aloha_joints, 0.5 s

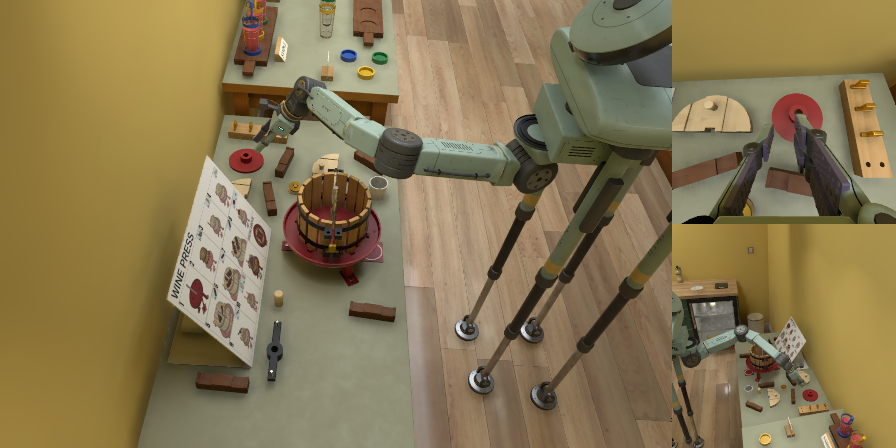R joints -19 104 102 81 105 62 -65, 924 -212 105, 57 -4 -82, -6 -100 1, 26. Torso joints 617. Base. Camera 739 1051 1180, -3 -67 -74, -100 -3 6
[-0.338, 1.818, 1.786, 1.409, 1.840, 1.089, -1.141, 0.22, 0.617, 0.000, 0.000, 0.000]

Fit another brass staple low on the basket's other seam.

[-0.338, 1.817, 1.787, 1.410, 1.841, 1.089, -1.142, 0.22, 0.617, -0.018, -0.058, 0.000]
